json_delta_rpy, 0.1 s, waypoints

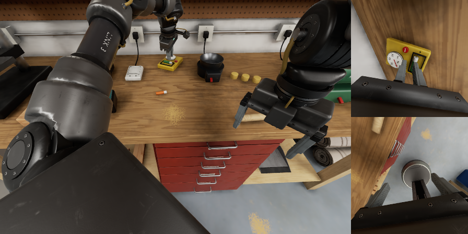R 383 40 149, 0 0 -100, 0 -100 0, 110. L 663 605 67, 24 19 -95, -91 -30 -29, 17. Camera 107 54 420, 50 46 -73, 68 -74 0

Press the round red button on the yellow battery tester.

{"right": {"position": {"x": 1.1, "y": 0.4, "z": 0.0}, "rotation": {"roll": 0.0, "pitch": 0.1, "yaw": 0.0}}, "left": {"position": {"x": 18.5, "y": -4.6, "z": 0.1}, "rotation": {"roll": -0.7, "pitch": 1.9, "yaw": 0.2}, "grip": 0.00}}
